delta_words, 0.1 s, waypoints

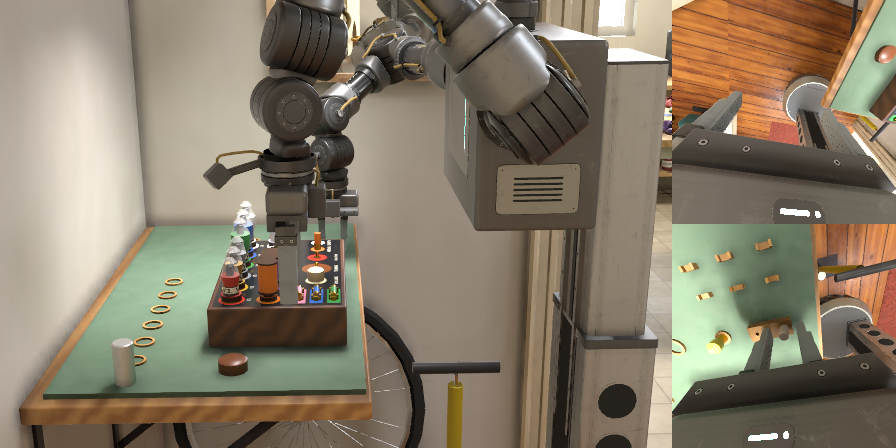R -16 601 1851, 0 100 1, 100 0 1, 33. L -61 370 1022, 0 100 0, -1 0 100, 110. Base. Camera 644, 0 29 96, 100 2 0

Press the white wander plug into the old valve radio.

R right 0 tipaway 0 close 33 L right 0 B500500500
